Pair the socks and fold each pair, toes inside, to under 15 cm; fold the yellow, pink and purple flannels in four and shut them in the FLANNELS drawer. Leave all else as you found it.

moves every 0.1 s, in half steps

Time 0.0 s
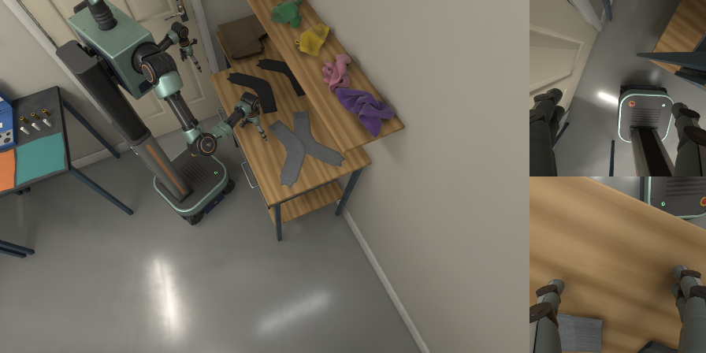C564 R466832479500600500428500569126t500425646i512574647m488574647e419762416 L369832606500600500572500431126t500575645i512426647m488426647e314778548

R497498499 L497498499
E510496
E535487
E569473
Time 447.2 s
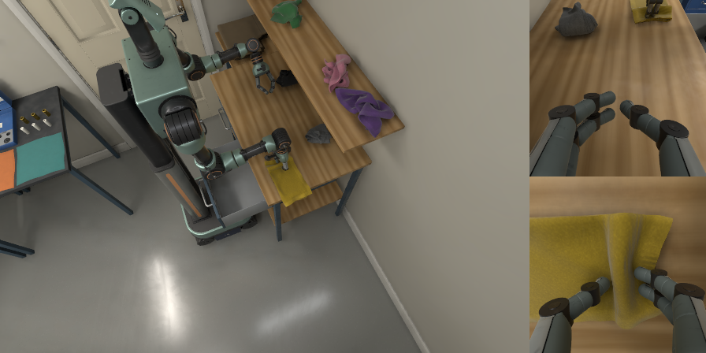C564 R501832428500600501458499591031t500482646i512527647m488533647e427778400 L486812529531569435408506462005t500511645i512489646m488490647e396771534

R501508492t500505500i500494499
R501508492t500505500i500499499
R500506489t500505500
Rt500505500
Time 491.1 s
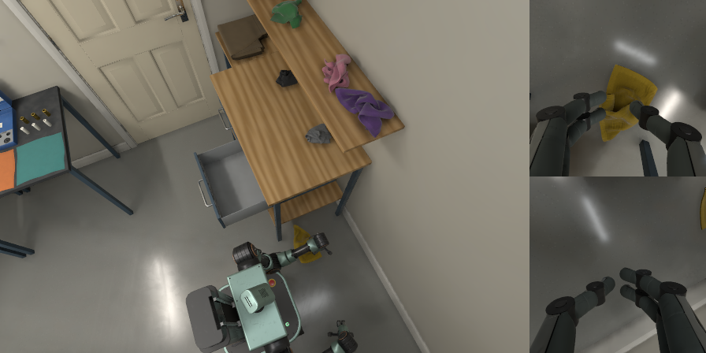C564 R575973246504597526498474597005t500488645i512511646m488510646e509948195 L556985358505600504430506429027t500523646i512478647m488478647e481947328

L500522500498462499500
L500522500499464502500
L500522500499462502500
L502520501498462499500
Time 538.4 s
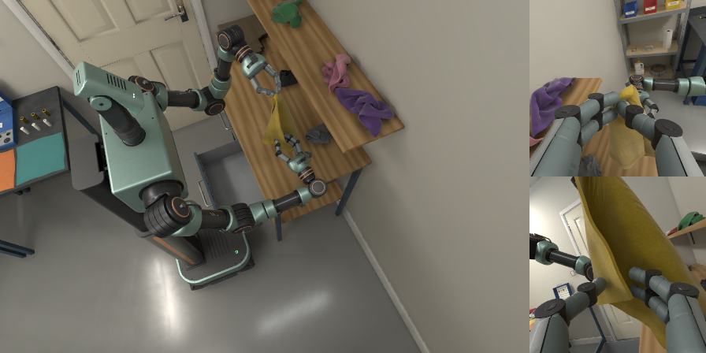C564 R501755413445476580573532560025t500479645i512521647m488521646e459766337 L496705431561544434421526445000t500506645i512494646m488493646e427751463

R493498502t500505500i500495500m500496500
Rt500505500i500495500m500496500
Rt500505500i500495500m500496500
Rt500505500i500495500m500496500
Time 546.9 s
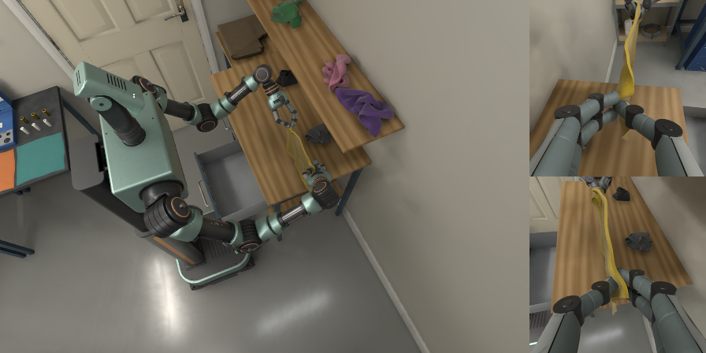C564 R531770388493566575597487521000t500493646i512504648m488507648e466763319 L511769442544567440414514451000t500506645i512494646m488493647e417764452

R489520496 L491520496
R489520496 L489520496
R491518496 L491520496
R491520496 L488522498
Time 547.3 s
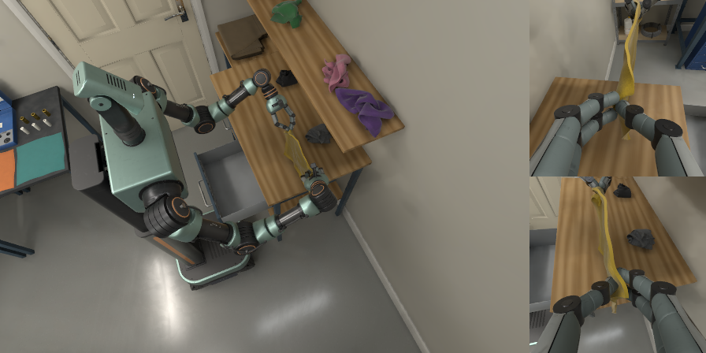C564 R530775387493566575597487521000t500493646i512504648m488507648e464765318 L509774442545567440414514451000t500506645i512494646m488493647e414766450

R483522494 L482522496
R474522490 L474522490
R468522488 L470522489
R468522488 L468522488
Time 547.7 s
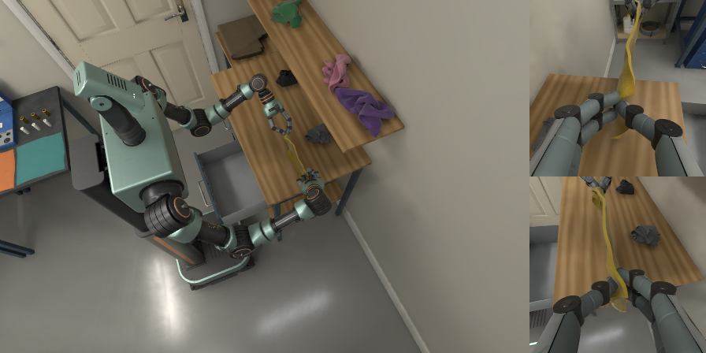C564 R525780385493566575597487521000t500493646i512504648m488507648e459768316 L505779440545567440414514451000t500506645i512494646m488493647e409770449

R470522489 L470522489
R472524489 L470524489
R470526489 L469528491
R468528488 L468528488
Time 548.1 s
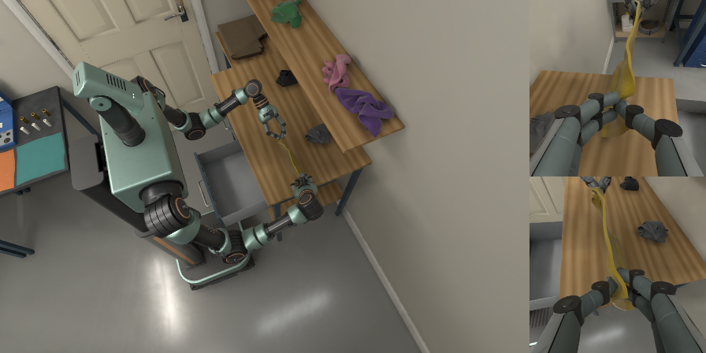C564 R519785383493566575597487521000t500493646i512504648m488507648e453771312 L499785438545567440414514451000t500506645i512494646m488493647e402773447

R466528487 L466528487
R466528487 L466528487
R466530487 L468530488
R468530488 L470528489
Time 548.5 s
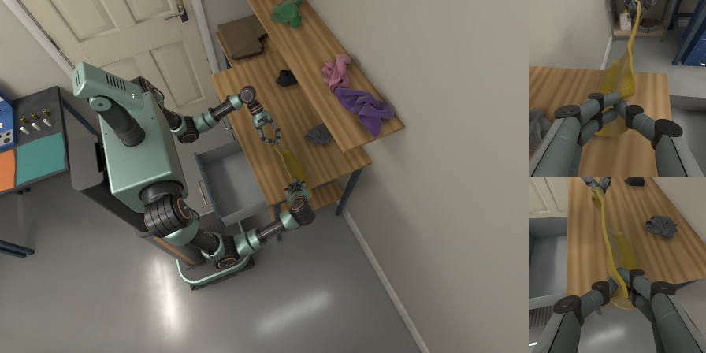C564 R513792381493566575597487521000t500493646i512504648m488507648e445774308 L492791435545567440414514451000t500506645i512494646m488493647e394776444

R470528489 L469528491
R472524489 L471526491
R472526489 L472526489
R474526490 L472526489
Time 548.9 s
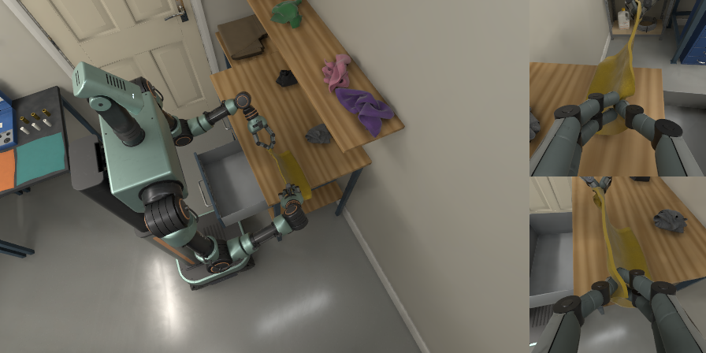C564 R507798378493566575597487521000t500493646i512504648m488507648e439775305 L486798433545567440414514451000t500506645i512494646m488493647e387777442

R472526489 L472526489
R472524489 L472526489
R474524490 L472524489
R474524490 L473522492
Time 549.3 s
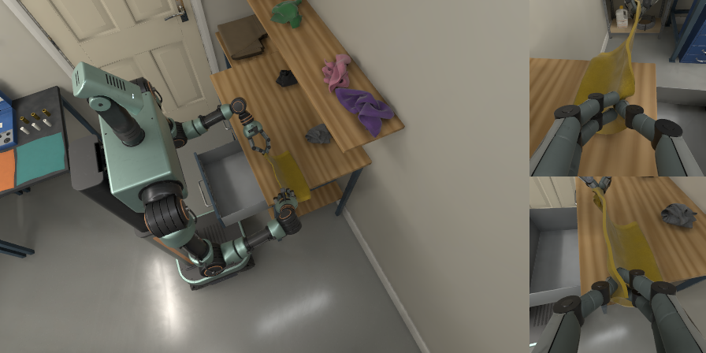C564 R501804376493566575597487521000t500493646i512504648m488507648e433776302 L481803431545567440414514451000t500506645i512494646m488493647e381778440

R483514494 L482514496
hold
R498500499
hold
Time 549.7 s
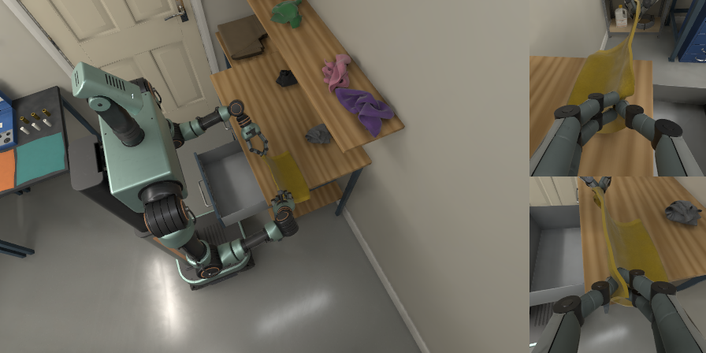C564 R500806376493566575597487521000t500493646i512504648m488507648e431776301 L479805430545567440414514451000t500506645i512494646m488493647e379778439

L498498499
hold
hold
hold
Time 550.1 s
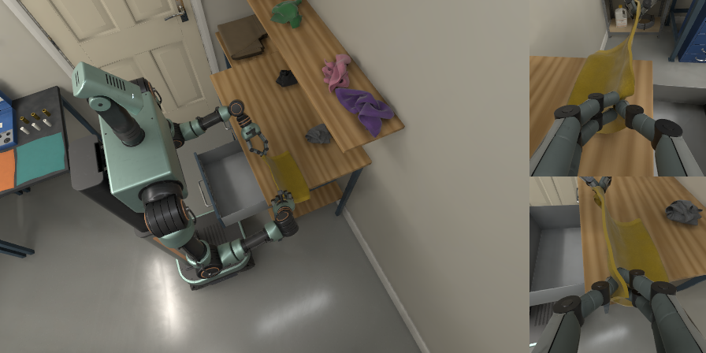C564 R499806376493566575597487521000t500493646i512504648m488507648e431776301 L479805430544567440414514451000t500506645i512494646m488493647e378778439

L498498499
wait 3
R505504504499502502500 L506504502497500503500
R512512507498502506500 L513512505496498505500
R519516507498502506500 L517516506498498506500
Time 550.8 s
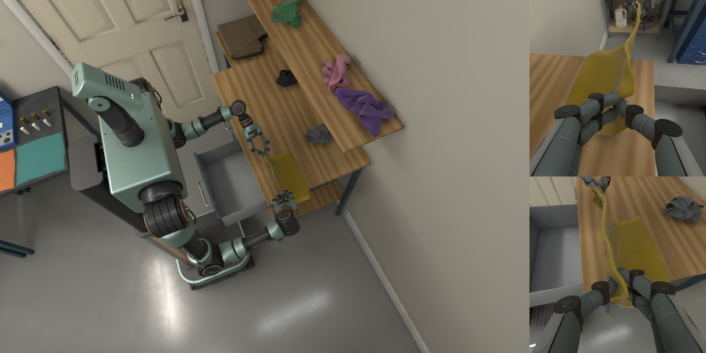C564 R501808376492566574597489520000t500493646i512504648m488507648e432776303 L481807431543567439414511450000t500506645i512494646m488493647e381778440

R519516505498502506500 L517516506498498506500
R517516506498504506500 L515516506498498506500
R517514506498504506500 L515516506498496506500
R519514507498504506500 L518516509498496506500
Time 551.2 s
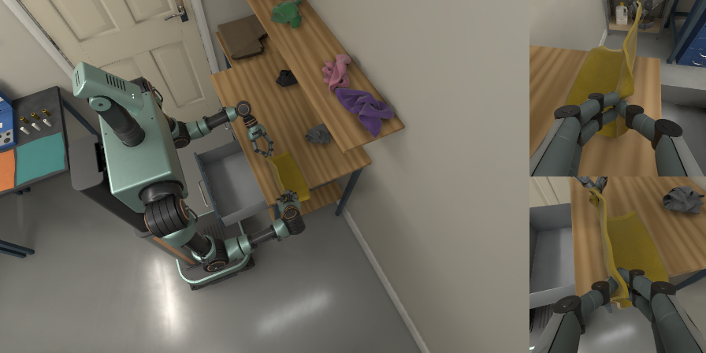C564 R505812378491567574598494518000t500493646i512504648m488507648e436776306 L484811432542567439414506449000t500506645i512494646m488492647e385778440

R521514508498502506500 L520514510497496507500
R522514508497502507500 L522514510497498507500
R522514508497504507500 L522514510496498505500
R520514510498504506500 L520514510496496505500
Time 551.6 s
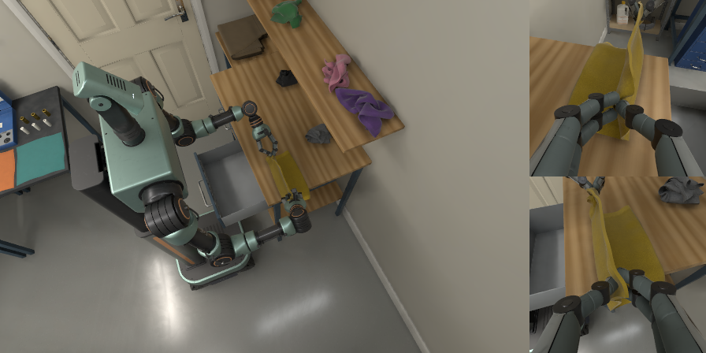C564 R510815380489568573599500516000t500493646i512504648m488507648e441775311 L490814434540567438415501447000t500506645i512494646m488492647e391777442

R518514509498502506500 L518514509498496506500
R521514508498502506500 L517516506497496507500
R519516507497504507500 L517516506497496507500
R517516506496504509500 L517518506497496507500
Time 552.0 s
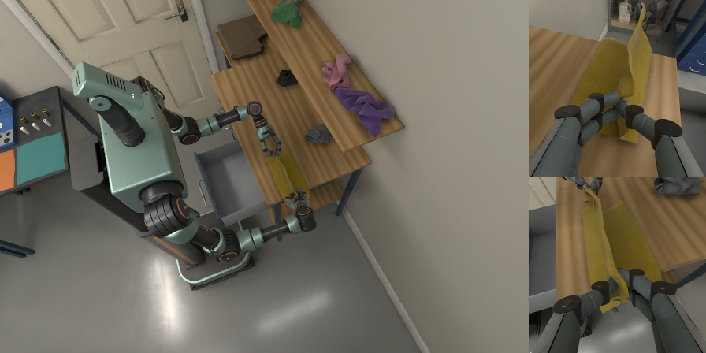C564 R515819382486568572599505514000t500493646i512504648m488507648e446774314 L494818436538568437417495445000t500506645i512494646m488492647e397775443

R517516506498504510500 L517518506497498507500
R517516506499504508500 L517516506497498507500
R517516506497504507500 L517518506497496507500
R515518506 L513520505498496506500
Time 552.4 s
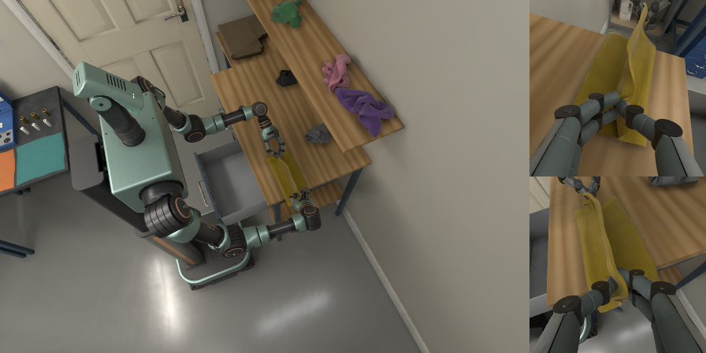C564 R519823383484568571599512511000t500493646i512504648m488507648e452772318 L497823437535569436419489443000t500506645i512494646m488492647e403773444

R513522505 L511520504
R511522504 L509522505
R511520504 L509520504
R507512503 L506512502
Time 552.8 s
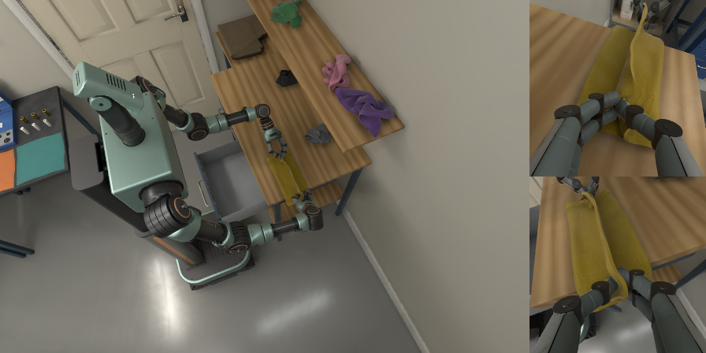C564 R521828384484568571599512511000t500493646i512504648m488507648e456770320 L500828438535569436419488443000t500506645i512494646m488492647e407771446

R502502501 L502502501
hold
R496498499
hold
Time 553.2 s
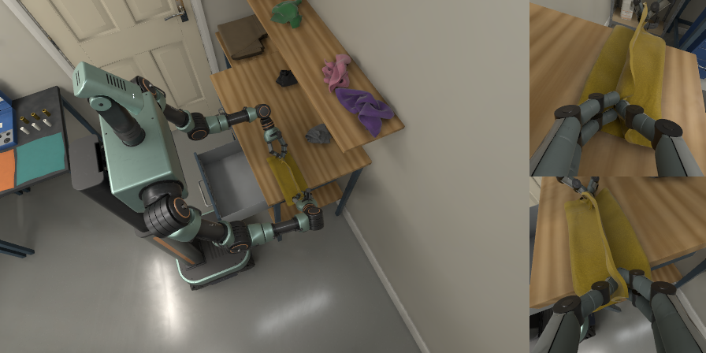C564 R522828384484568571599511511000t500493646i512504648m488507648e456770321 L500828438535569436419489443000t500506645i512494646m488492647e407771446

hold
R493488497 L493488497
R487476495 L487476495
R483470494 L483472494
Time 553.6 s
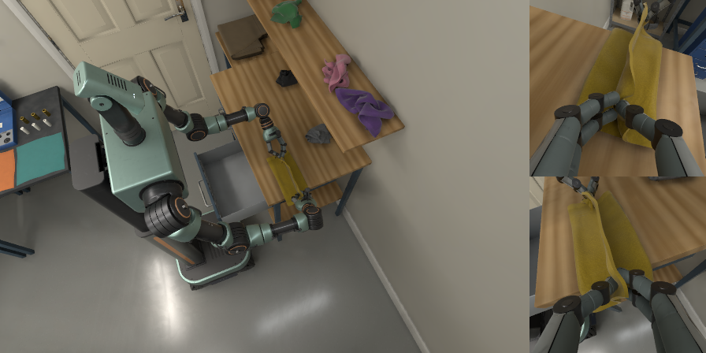C564 R520825384484569571599511511000t500493646i512504648m488507648e455771320 L499825438535569437419489443000t500506645i512494646m488492647e405772445

R483472494 L483472494
R485472494 L485472494
R485474494 L485474494
R483478494501500498500 L481478493499502497500
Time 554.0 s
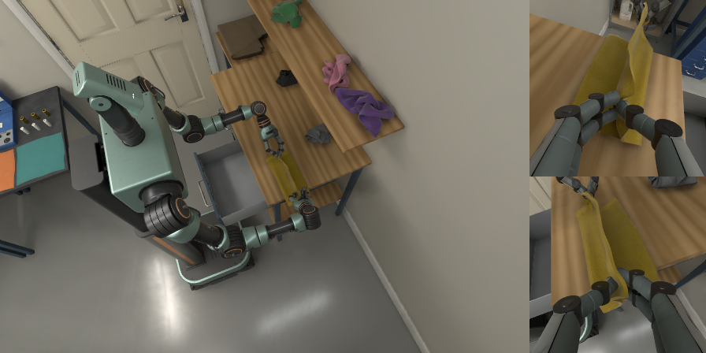C564 R517820383484569571599511511000t500493646i512504648m488507648e451772317 L496820437535569437419489443000t500506645i512494646m488492647e401774444

R478484492501498496500 L478482492
R476486491 L473486492501502496500
R476486491501498496500 L473486492502502494500
R478486492501498496500 L476488491501502496500
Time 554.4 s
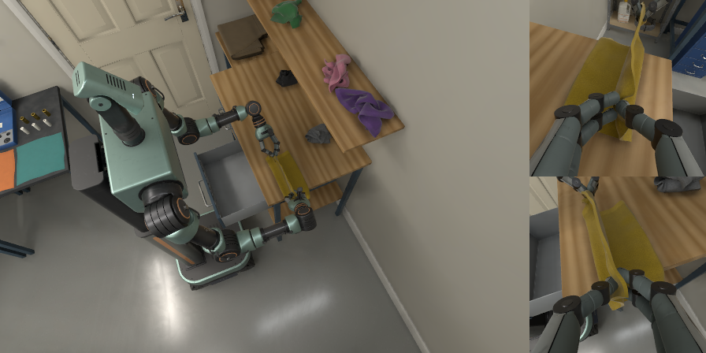C564 R513817381485568571599508512000t500493646i512504648m488507648e446774314 L490817435537568437418492444000t500506645i512494646m488492647e396775443

R478490492501498496500 L478490492501502496500
R487500495 L485502494
R494514498 L493516497
R500522500 L500522500
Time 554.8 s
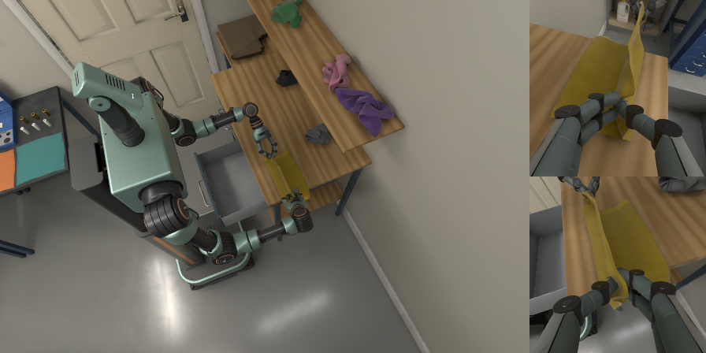C564 R510818380486568572599507513000t500493646i512504648m488507648e443775313 L488818434537568437417493444000t500506645i512494646m488492647e392776442

R504524501 L502522501
R509520504 L507520503499500502500
R517518506499502502500 L515518506499498504500
R521520508499502504500 L520518510499498504500
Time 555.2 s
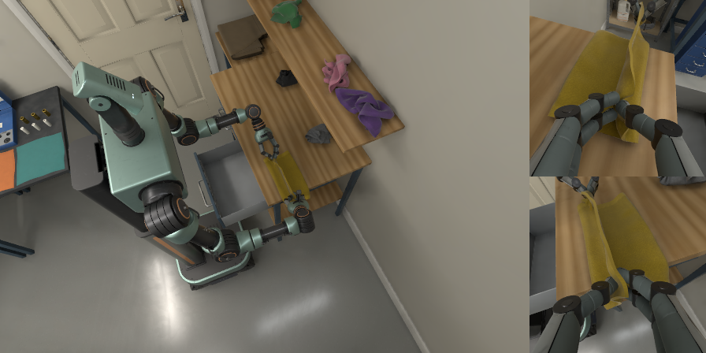C564 R513823381485568572599508512000t500493646i512504648m488507648e446774314 L491823435536568436418491444000t500506645i512494646m488492647e395776442

R522520508498502506500 L522520510499498504500
R521518508499502504500 L521520508499498504500
R517516506499502504500 L519518507499498504500
R509510504 L509510504
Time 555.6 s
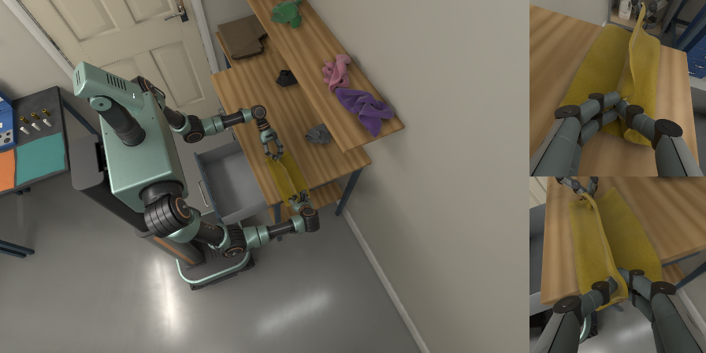C564 R518828383483568571599512511000t500493646i512504648m488507648e452772318 L495827437535568436419488443000t500506645i512494646m488492647e401774444

hold
R498498499
hold
hold
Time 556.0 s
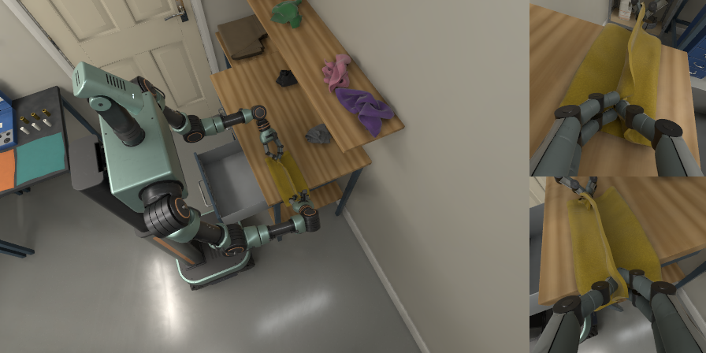C564 R518828383484568571599512511000t500493646i512504648m488507648e452772319 L495827437535568436419488443000t500506645i512494646m488492647e402773444

R502498501i500480489m500481490 L504498501m500517492
R506498500t500513492i500490494m500490494 L509498505t500489492i500507495m500508495
R506496500t500493498i500509498m500508498 L507496505t500508498i500490499m500492499
R504496500t500481500i500522499m500516499 L503496503t500520500i500479500m500482500
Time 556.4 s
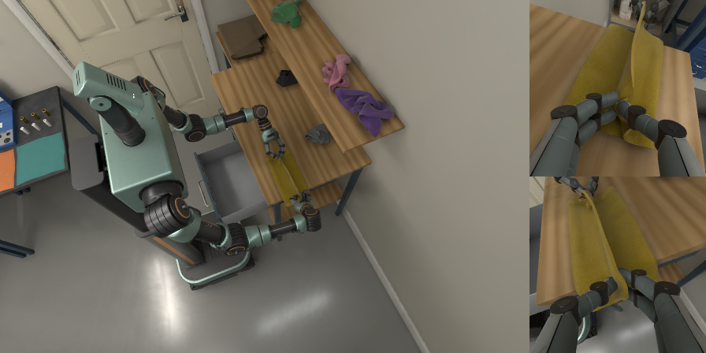C564 R519828383484568571599512511002t500490644i512508646m488510646e454771319 L497827437535568436419488443003t500509643i512490645m488489645e404773445

R503496499t500477501i500523500m500520500 L501496503t500524501i500478501m500478501
R502496501t500482501i500518500m500517501 L501496503m500484501
R504496501t500492500i500508500m500509500 L501498503t500508500m500493500
R504496501 L504498501t500502500i500498500
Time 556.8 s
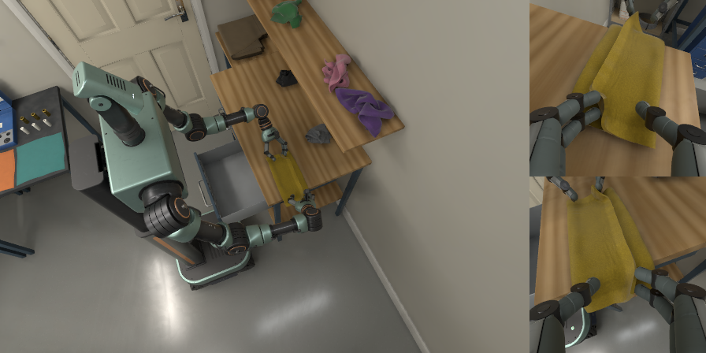C564 R520827383484568571599512511042t500470646i512529647m488529647e455771319 L497827438535568436419488443042t500530645i512471646m488471647e404772445

R503498499 L504496501
R503498499 L504496501
R503496499 L501496503
R504496500 L500496504
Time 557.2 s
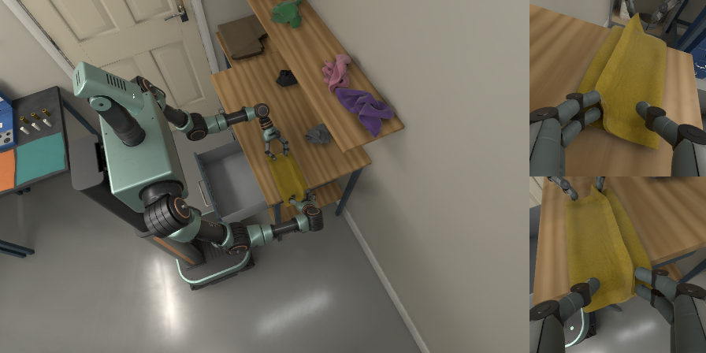C564 R521827383484568571599512511042t500470646i512529647m488529646e456770320 L498827439535568436419488443042t500531645i512471646m488471646e405772446

R507494494 L501494509
R511492489 L501492515
R511490487 L499492519
R511490487 L499492519
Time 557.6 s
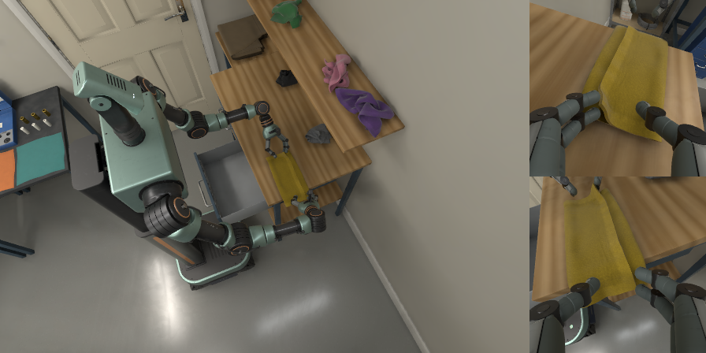C564 R524826381484569571599512511042t500470646i512529647m488529646e458769319 L499826442535568436419488443042t500531645i512471646m488471646e406771448

R511490487 L499490519
R510490485 L499488519
R510482478 L495482524
R509474469 L489476530
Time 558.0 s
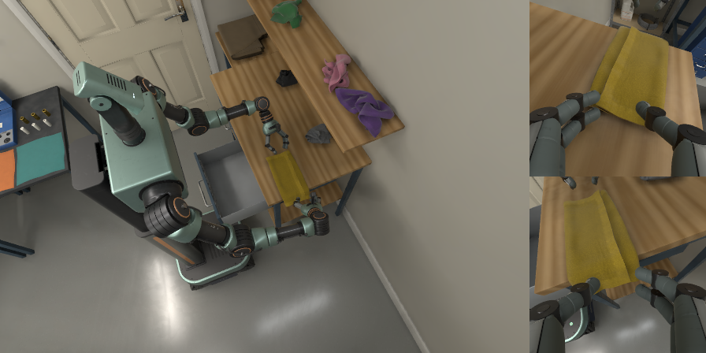C564 R527823377484569571599512511042t500470646i512529647m488529646e460768317 L499823447535568436419488443042t500531645i512471646m488471646e407770451

R510470467 L485470533
R509470465 L485470533
R508470467 L488472532
R510472467 L489472530
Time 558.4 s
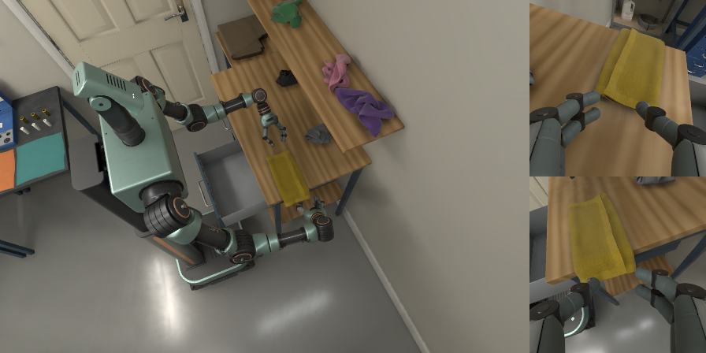C564 R529817370484569571599512511042t500470646i512529647m488529646e461767311 L496817454535568436419488443042t500531645i512471646m488471646e404769456

R505484481 L491482518
hold
hold
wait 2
R496504499505494487500t500496500i500504500m500504500
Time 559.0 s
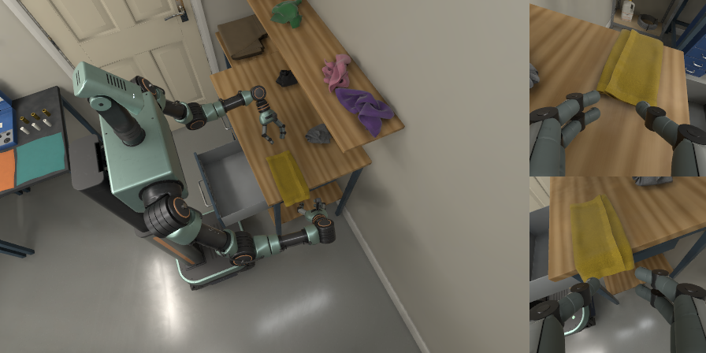C564 R529816368484568571599512511042t500470646i512529647m488529646e461766310 L495816455535568436419488443042t500531645i512471646m488471646e403769458

R494510498507486475500t500493500i500508500m500507500
R493514495509482469500i500507500
R493514495509482469500
R493516495509482469500
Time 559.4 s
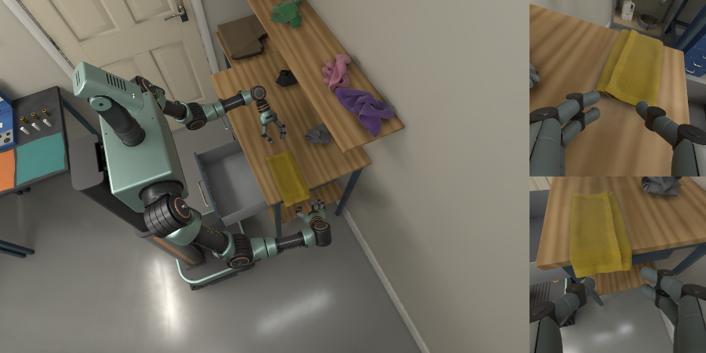C564 R529819368489567574597491522055t500463646i512536647m488535646e458768308 L495816455535568436419488443042t500531645i512471646m488471646e403769458

R493516495508482469500
R495514496508484469500
R493514497509484469500
R493514497509482469500
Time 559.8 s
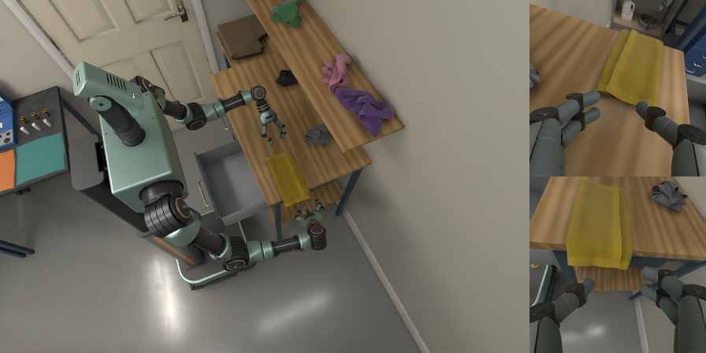C564 R528822367494564577589468533056t500463646i512536647m488536646e455770306 L495816455535568436419488443042t500531645i512471646m488471646e403769458

R493516495509482469500
R493516495509484469500
R493514495508484469500
R494514498508482469500
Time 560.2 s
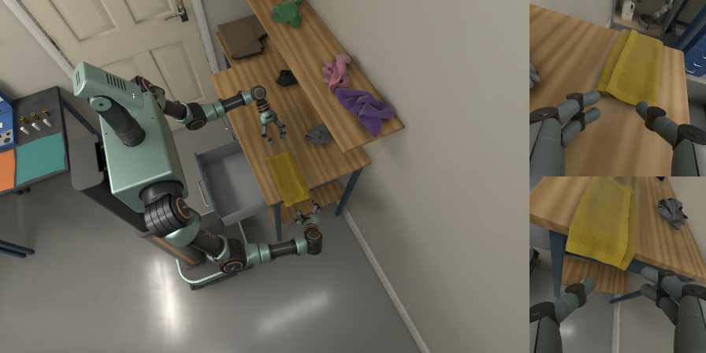C564 R527826367498560580575447541056t500463646i512536647m488536646e452770304 L495816455535568436419488443042t500531645i512471646m488471646e404769458

R494514498509482469500
R494514498509482469500
R493516497508482469500
R491518501508482467500
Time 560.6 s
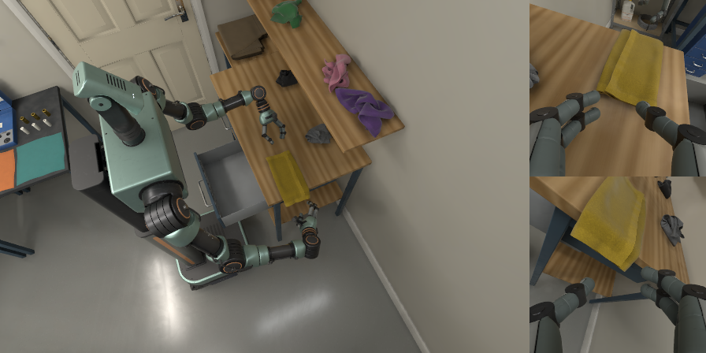C564 R526829366500555584555430546056t500463646i512536647m488536646e452771304 L495816455535568436419488443042t500531645i512471646m488471646e404769458

R490520509510482467500
R489518513510482467500
R489518513508482467500
R489520511508482467500
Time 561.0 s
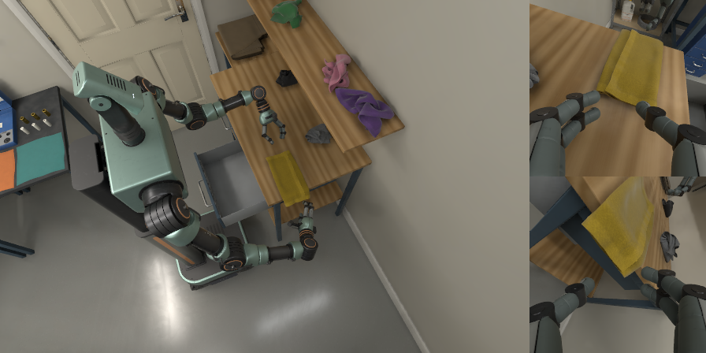C564 R524834368501549587530416546056t500463646i512536647m488536646e452771306 L495816455535568436419488443042t500531645i512471646m488471646e404769458

R489520513510480467500
R489520513510480467500
R489520511508482467500
R489518511508482467500
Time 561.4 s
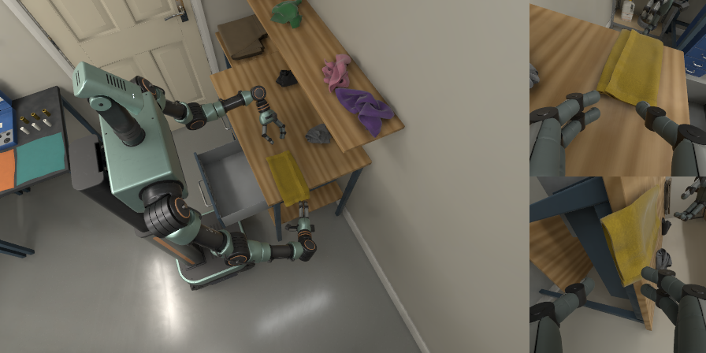C564 R522839371500542591503409542056t500463646i512536647m488536646e457769311 L495816455535568436419488443042t500531645i512471646m488471646e404769458

R488516515508482469500
R486510520506488479500
R486502527
R487500529
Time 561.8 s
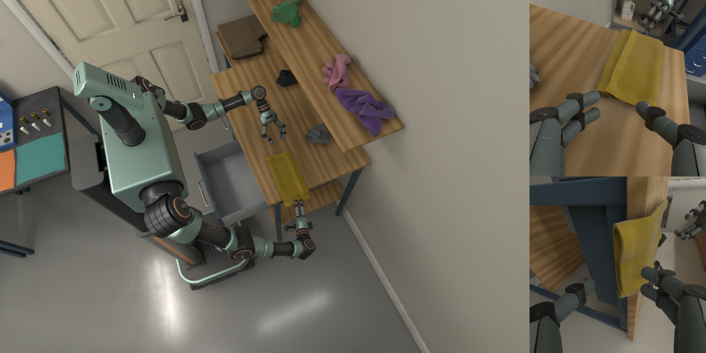C564 R520841376498538592486408537056t500463646i512536647m488536646e460767315 L496816455535568436419488443042t500531645i512471646m488471646e403769458

R486498531
R487496529
R486496527
R490492522
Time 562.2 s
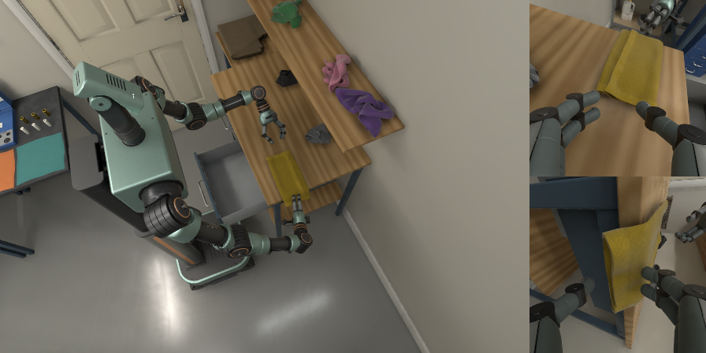C564 R518841382498538592486408538056t500463646i512536647m488536646e457769317 L495816455535568436419488443042t500531645i512471646m488471646e403769458

R492488516
R494486511
R492486510
R494484511
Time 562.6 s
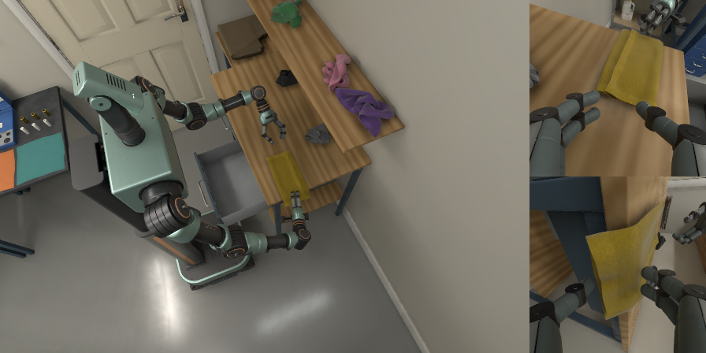C564 R517839385498539592486409538056t500463646i512536647m488536646e453771317 L495816455535568436419488443042t500531645i512471646m488471646e404769458

R494486511
hold
R497494501
hold
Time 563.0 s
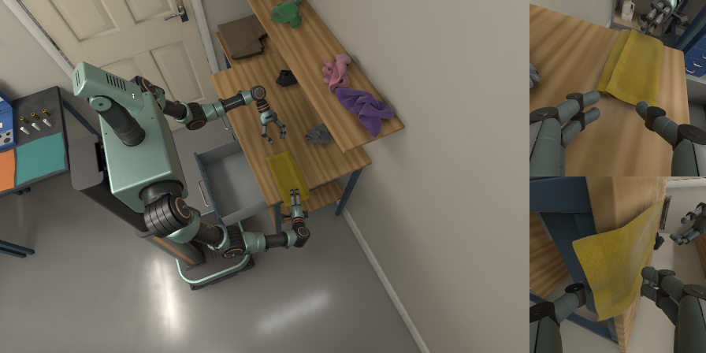C564 R516837386498538592486408538056t500463646i512536647m488536646e451772317 L495816455535568436419488443042t500531645i512471646m488471646e404769458

hold
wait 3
R499496497t500502500i500498500m500499500
Rt500505500i500495500m500495500
R500494496t500505500
